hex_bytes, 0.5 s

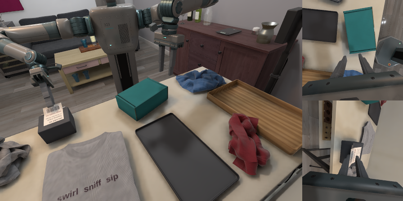R -481 411 517, 40 57 -72, 28 -82 -50, 22. L 45 344 651, -10 99 -10, -71 0 71, 48. Base. Camera 504, -5 62 78, 100 7 0

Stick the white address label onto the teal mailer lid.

80980B7FB805803806EB88008008008008008009FB800800800
